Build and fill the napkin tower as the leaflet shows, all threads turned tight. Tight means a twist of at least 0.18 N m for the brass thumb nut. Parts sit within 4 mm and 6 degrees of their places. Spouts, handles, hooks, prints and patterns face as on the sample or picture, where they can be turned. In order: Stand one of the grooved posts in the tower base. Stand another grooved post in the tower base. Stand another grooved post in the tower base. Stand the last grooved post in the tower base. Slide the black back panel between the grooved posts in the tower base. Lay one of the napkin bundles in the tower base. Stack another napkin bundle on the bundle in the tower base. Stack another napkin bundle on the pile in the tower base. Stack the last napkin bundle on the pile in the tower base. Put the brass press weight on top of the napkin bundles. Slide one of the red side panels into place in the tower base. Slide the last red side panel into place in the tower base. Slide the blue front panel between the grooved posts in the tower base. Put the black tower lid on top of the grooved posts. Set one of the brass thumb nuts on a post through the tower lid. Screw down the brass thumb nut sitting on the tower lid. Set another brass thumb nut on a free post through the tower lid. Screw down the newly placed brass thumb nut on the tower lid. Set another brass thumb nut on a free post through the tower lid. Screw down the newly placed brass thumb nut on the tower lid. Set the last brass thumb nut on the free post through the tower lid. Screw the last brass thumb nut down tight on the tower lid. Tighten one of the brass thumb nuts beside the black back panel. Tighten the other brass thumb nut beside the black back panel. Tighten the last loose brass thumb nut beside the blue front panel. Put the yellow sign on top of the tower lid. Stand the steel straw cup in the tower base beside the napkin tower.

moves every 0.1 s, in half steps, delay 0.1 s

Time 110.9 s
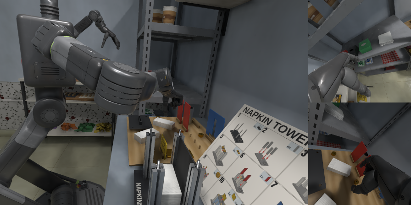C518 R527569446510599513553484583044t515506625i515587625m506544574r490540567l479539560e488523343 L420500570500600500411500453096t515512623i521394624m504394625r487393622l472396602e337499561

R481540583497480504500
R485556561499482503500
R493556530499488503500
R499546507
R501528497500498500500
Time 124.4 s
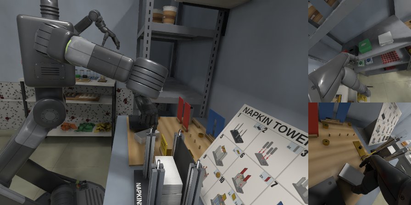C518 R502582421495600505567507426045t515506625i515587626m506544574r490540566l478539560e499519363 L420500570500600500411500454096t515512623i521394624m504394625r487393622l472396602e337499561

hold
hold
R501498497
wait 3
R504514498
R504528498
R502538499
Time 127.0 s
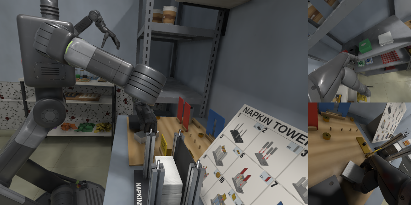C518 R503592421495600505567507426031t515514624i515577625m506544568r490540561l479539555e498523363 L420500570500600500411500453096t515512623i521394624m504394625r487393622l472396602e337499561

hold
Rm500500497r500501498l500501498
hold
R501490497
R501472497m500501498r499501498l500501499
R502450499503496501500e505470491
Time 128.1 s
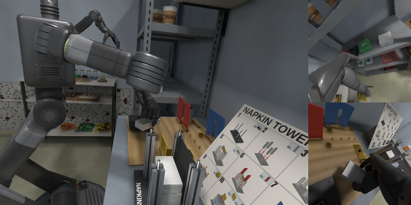C518 R503573421495600505573507432031t515514624i515577626m506545562r490543556l478542551e500512360 L420500570500600500411500454096t515512623i521394624m504394625r487393622l472396602e337499561

R537422435498472501500e455448404
R547444414500472500500e432470391
R550460404500472500500
R546466399500472500500
R541468397500472500500
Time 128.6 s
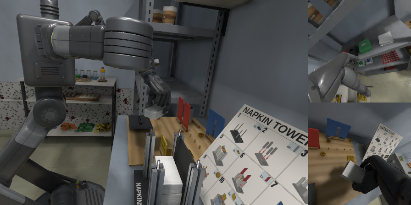C518 R513554401493600504588508454031t515514624i515577626m506545562r490543556l478542551e482499330 L420500570500600500411500454096t515512623i521394624m504394625r487393622l472396602e337499561

R534468398499472498500
R526466395499472498500
R516466392500470500500
R506466390500470500500
R496466393499470498500e387522460
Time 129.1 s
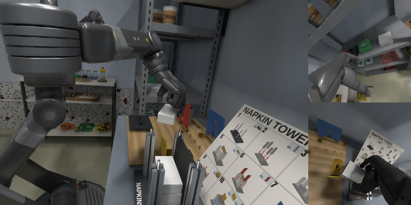C518 R520545374493600502597507478031t515514624i515577626m506545562r490543556l478542551e452502311 L420500570500600500411500454096t515512623i521394624m504394625r487393622l472396602e337499561

R487466393497470499500e392526471
R481468393498470501500e398524479
R479480403500472500500e409518487
R479502417500472500500e424520495
R485522443498476501500
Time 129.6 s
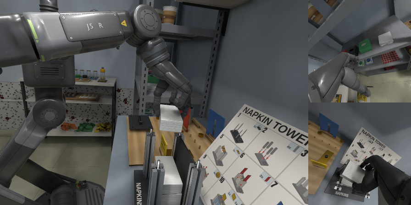C518 R516539349493600501600507501031t515514624i515577626m506545562r490543556l478542551e431506307 L420500569500600500411500453096t515512623i521394624m504394625r487393622l472396602e337499561

R495536471498484501500
R500536496498492501500
hold
R501504502
hold
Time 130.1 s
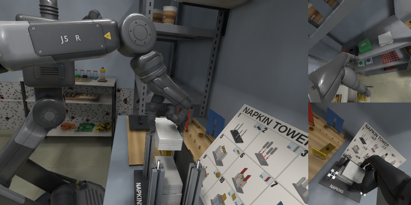C518 R514545342493600499599507513031t515514624i515577626m506545562r490543556l478542551e424508306 L420500569500600500411500454096t515512623i521394624m504394625r487393622l472396602e337499561

hold
hold
hold
R504498504
hold
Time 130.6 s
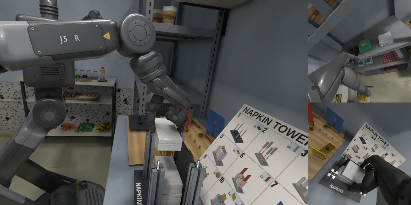C518 R514545341493600499599507513031t515514624i515577626m506545562r490543556l478542551e423508306 L420500569500600500411500454096t515512623i521394624m504394625r487393622l472396602e337499561

R504498504
hold
hold
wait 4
R500514500
R500532500499500498500
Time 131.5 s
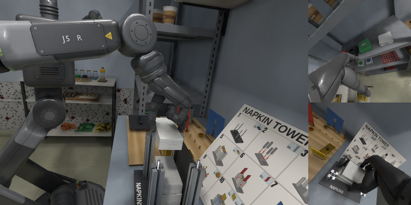C518 R514545342493600499599507513031t515514624i515577626m506545562r490543556l478542551e424508306 L420500569500600500411500454096t515512623i521394624m504394625r487393622l472396602e337499561

R502552499t500511499e487506500
R502564499e492508502
R501570502e494506501
R501566502e494506501
R503554501
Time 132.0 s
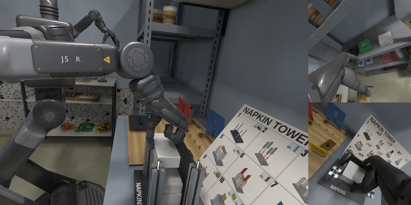C518 R514558342494600499599506513031t515515624i515577626m506545562r490543556l478542551e422509307 L420500569500600500411500453096t515512623i521394624m504394625r487393622l472396602e337499561

R503538501
R501524502
R501516502t500508499i501492499
Rt500503500i500497500
Rt500499500i500501500
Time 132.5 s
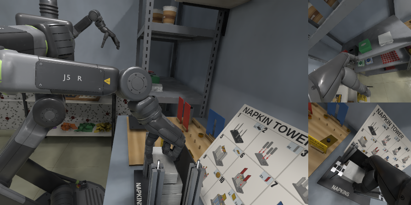C518 R514568342494600499599506513031t515515624i515577626m506545562r490543556l478542551e423509307 L420500569500600500411500454096t515512623i521394624m504394625r487393622l472396602e337499561

R501496502t500499500i500501500
Rt500498500i500502500
Rt500498500i500502500
R500496500502500499500t500496500i500504500
R500494500502500495500t500497500m500500501
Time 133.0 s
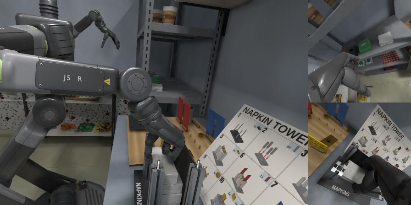C518 R514568342494600499599506513036t514511624i515581626m506545562r490543556l478542551e422509307 L420500569500600500411500453096t515512623i521394624m504394625r487393622l472396602e337499561

R500494500501500488500t500499500m500499505r500499502l500500503
R498494501501500484500m500498507r500498506l501498505
R498494501503500483500t501501500m500498508r500498504l501497505
R498494501503500483500m500500506r500498506l501498504
R498494501503500483500m500501504r500499505l500500503
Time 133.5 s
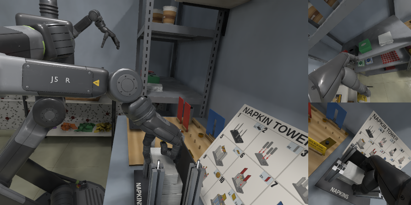C518 R514567342506600501599494513038t515510624i515583626m506543571r490541561l478539556e415512307 L420500569500600500411500454096t515512623i521394624m504394625r487393622l472396602e337499561

R498496501501500484500l500500502
R498496501501500484500m500500502l500500502
R498494501503500483500m500500501r500500501e467522510
R498494501504500485500t500502500i500498500r500500501
R500496500502500486500
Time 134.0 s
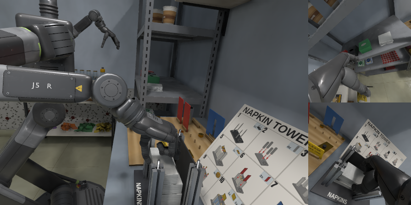C518 R514565342520598503597479513038t515510624i515583626m506544574r490540566l478539559e407516309 L420500569500600500411500453096t515512623i521394624m504394625r487393622l472396602e337499561

R501496502502500486500t500506500i500494500m500500498r500500499l501500499
R504498500501500488500t500503500i500497500m500500501r500500501l501500500
R508500503501500493500t500504500i500496500m500499500r500500499
R510500502502500495500t499500500i500501500m500500501r500500501
R510500502502500495500t500499500i500501500
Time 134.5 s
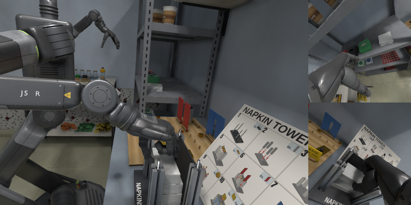C518 R514565342530595504595470513031t515515624i515579626m506543574r490540566l479539559e404519311 L420500569500600500411500453096t515512623i521394624m504394625r487393622l472396602e337499561

R509500500499500494500t500499500
R510500502499500494500
hold
hold
hold
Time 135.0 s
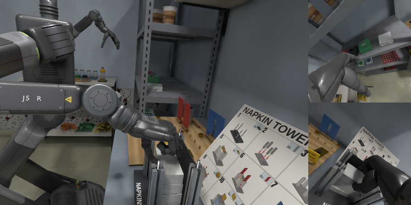C518 R516565342534594504593466512032t515514624i515579626m506543574r490540566l479539559e404522311 L420500569500600500411500453096t515512623i521394624m504394625r487393622l472396602e337499561

R504500500
R507500501
R507500501
hold
hold
hold
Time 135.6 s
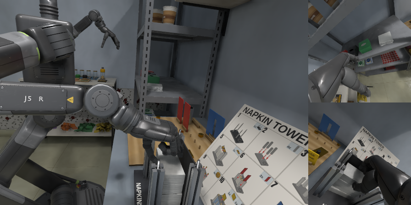C518 R517565342534594504593466512032t515514624i515579626m506543574r490540566l479539559e405522311 L420500569500600500411500453096t515512623i521394624m504394625r487393622l472396602e337499561

R491482500t500505500i500495500
R483460502501500502500e480482501
R491432509500504504500t500505500i500494500
R510416524500508509500t500504500i500494500
R534428555501510515500t500504500
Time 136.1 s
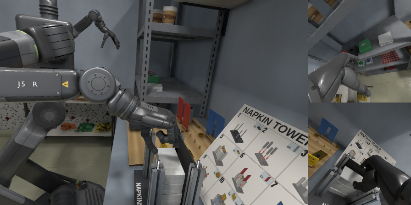C518 R515555343532594504594467511025t515519624i515574626m506543574r490540566l479539559e403519311 L420500569500600500411500454096t515512623i521394624m504394625r487393622l472396602e337499561

R552454582500512518500t500500499i500498500
R560486599499512516500t500505499i500494499m500500499r500500499l500500499e646482488
R558510603500512513500t500502500i500500499m499500500l500500501
R550522605500510513500m500500501l500500501
R543530606500510513500m500500501
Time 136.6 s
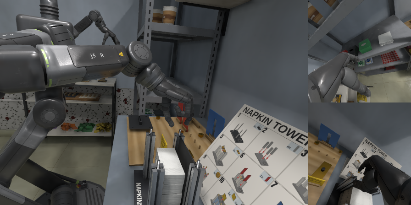C518 R527549365519598502598481501017t515523624i516569625m506543574r490540566l479539560e434513308 L420500569500600500411500453096t515512623i521394624m504394625r487393622l472396602e337499561

R541544605500512513500
R535558599500512513500
R528576584500510513500
R523590569500510513500
R516600546502510513500e579488561
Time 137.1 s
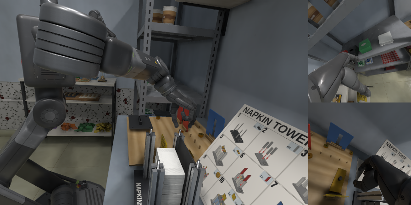C518 R536567391506600500599494491019t515523624i515571625m506543575r490540566l479539560e474500324 L420500570500600500411500454096t515512623i521394624m504394625r487393622l472396602e337499561

R512600528501508511500e561500555
R506580513501506506500e535516534
R500556504e519520520
R500528500501502502500
hold
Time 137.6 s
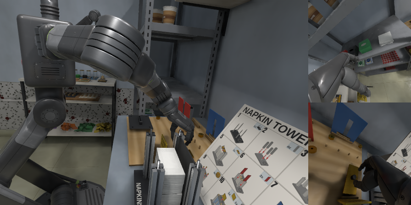C518 R537585395500600500599500486019t515523624i515571625m506543575r490540566l479539560e484502333 L420500570500600500411500454096t515512623i521394624m504394625r487393622l472396602e337499561

R500500500
hold
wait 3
R499498498
hold
hold
